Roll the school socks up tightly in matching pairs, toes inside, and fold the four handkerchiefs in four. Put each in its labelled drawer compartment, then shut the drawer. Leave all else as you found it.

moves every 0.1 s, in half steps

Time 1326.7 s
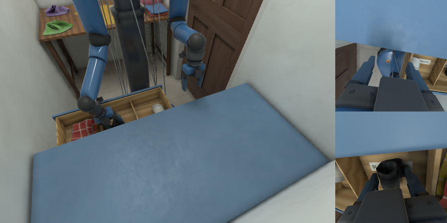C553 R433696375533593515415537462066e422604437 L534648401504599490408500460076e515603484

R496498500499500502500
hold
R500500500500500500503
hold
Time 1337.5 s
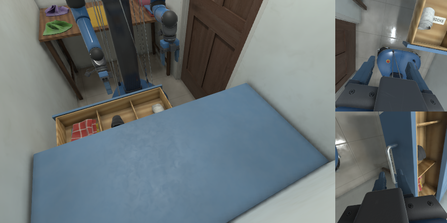C553 R418686422526577442530436429029e373593515 L507648452504599490409500459076e488603535

R509522484497496501500
R507518485
R504510491
hold
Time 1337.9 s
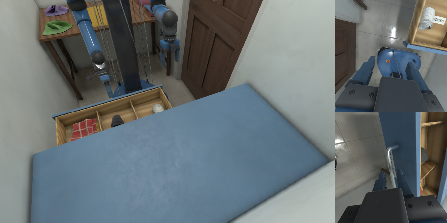C553 R419689420526577441531436430029e375595511 L507648452504599490409500459076e488603535

hold
hold
hold
R501502498
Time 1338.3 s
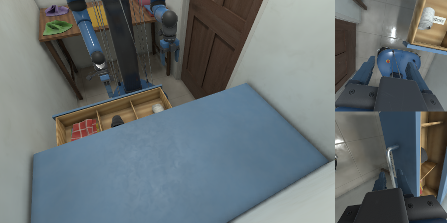C553 R419689420526577441531436430029e375595511 L507648452504599490409500459076e488603535

R502506496
R503508493
R504512491
R505514489
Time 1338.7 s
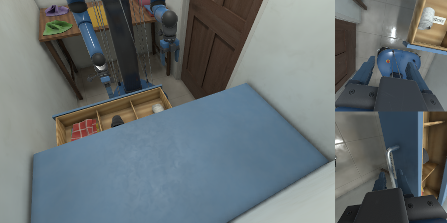C553 R420691418526577441531436430029e376596509 L507648452504599490409500459076e488603535

R505514489
R505512489
R504512491
R502510495
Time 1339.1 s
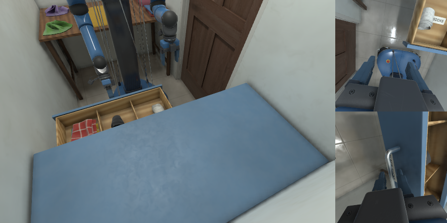C553 R421694416526577441531436430029e378598506 L507648452504599490409500459076e488603535

R502508496
hold
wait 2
R500500500500500500496
hold
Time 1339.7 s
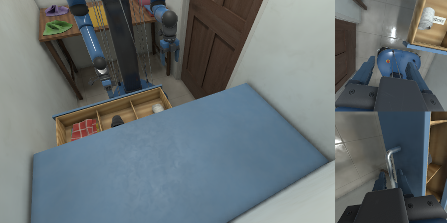C553 R421695416526577441531436430029e378598505 L507648452504599490409500459076e488603535

R500498500500500500496
R500498500500500500496
R500500500
R500500500500500500496
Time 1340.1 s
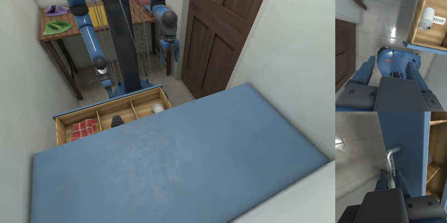C553 R421695416526577441531436430021e378598505 L507648452504599490409500459076e488603535

hold
R500500500500500500496
hold
R500500500500500500497
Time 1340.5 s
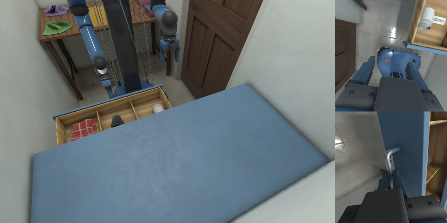C553 R421695416526577441531436430013e378598505 L507648452504599490409500459076e488603535

hold
R499502502501500498497
hold
hold
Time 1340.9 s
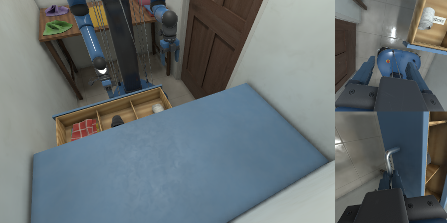C553 R421695415527576441531435430010e379598505 L508648452504599490409500459076e488603535

hold
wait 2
R501502498
R504502491
R507502484
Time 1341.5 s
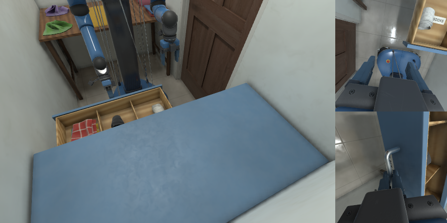C553 R421695415526576441531435430010e379599505 L507648452504599490409500460076e488603535

R509502476
R511502470
R514502465
R516502461
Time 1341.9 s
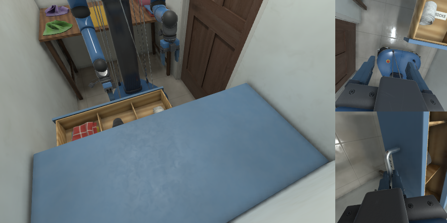C553 R424695410527576441531436430010e381600501 L508648452504599490409500459076e488603535

R517502457500502500500
R518502456
R518502456
R519502454
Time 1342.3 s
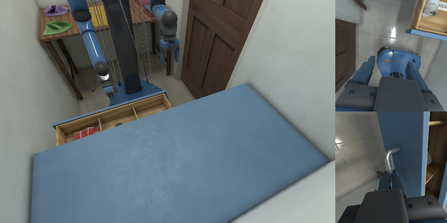C553 R427695401526576441531436430010e385603494 L507648452504599490409500459076e488603535

R519502454
R518502456
R518502456
R518502456
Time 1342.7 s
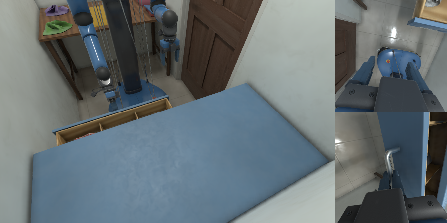C553 R431695392526576441531436430010e388604486 L507648452504599490409500459076e488603535

R518504456
R518504456
R517504457
R516504459
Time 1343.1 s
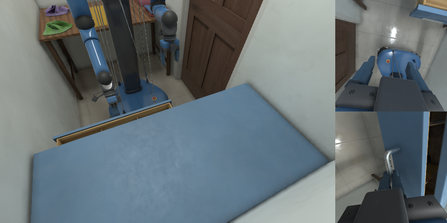C553 R435695383526576441531435430010e392605477 L507648452504599490409500459076e488603535

R516504461
R512504464
R510504469
R510504474
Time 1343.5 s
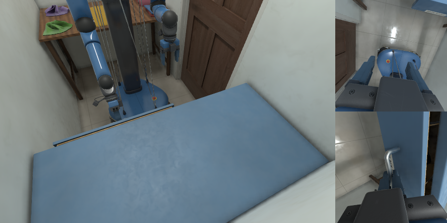C553 R439695375526576441531435430010e396605470 L508648452504599490409500459076e488603535

R508504477
R507504481
R505504485
R502504486
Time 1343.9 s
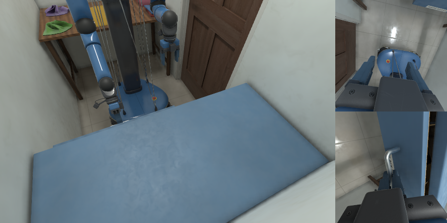C553 R440695372526576441531435430010e397604466 L507648452504599490409500459076e488603535

R501504489
hold
hold
R500504496
R501504494
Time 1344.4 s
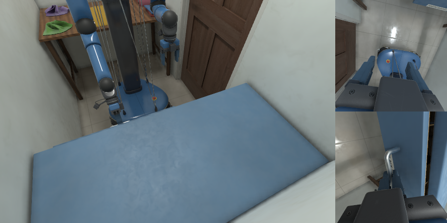C553 R441695371526576441531435430010e398604465 L507648452504599490409500459076e488603535

R501504489
R501504487
R501504487
R501504487
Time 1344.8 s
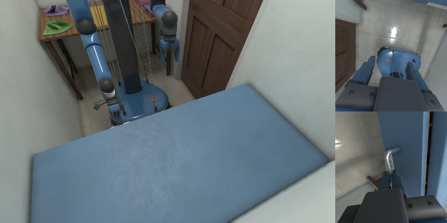C553 R441695369526576441531435430010e399604463 L508648452504599490409500459076e488603535

R501504487
R503504488
R503504488
R501504489
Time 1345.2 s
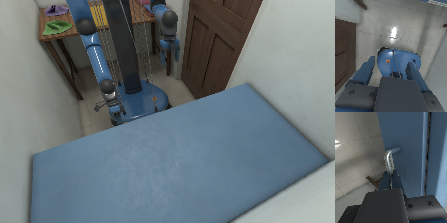C553 R442695367526576441531435430010e400604461 L507648452504599490409500459076e488603535

R501504489
R501504489
R501504489
R500504491
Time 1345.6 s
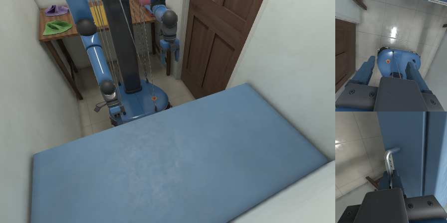C553 R443695366526576441531435430010e400603460 L508648452504599490409500459076e488603535

R502504492
R502504492
R500504491
R499504493
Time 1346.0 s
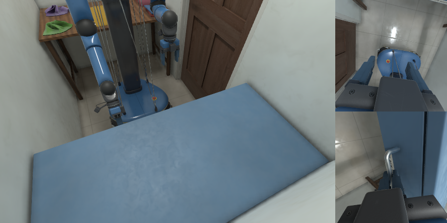C553 R443695365526576441531435430010e401603459 L507648452504599490409500459076e488603535

R499504493
R502504492
R501504489
R501504487
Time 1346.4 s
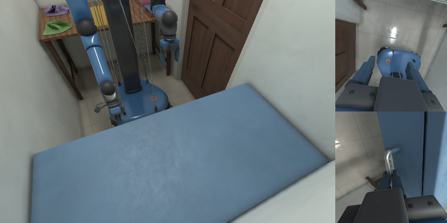C553 R443695365526576441531436430010e401603458 L507648453504599490409500459076e488603535

hold
R502504486
R503504484
R499502497500500500500
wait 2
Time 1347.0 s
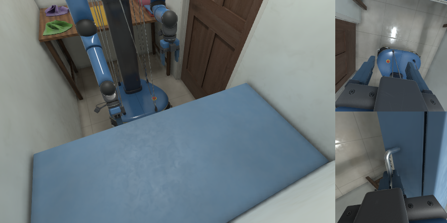C553 R443695365526577442532436430010e401603459 L508648452504599490409500459076e488603535

hold
hold
hold
R500504496500502500518
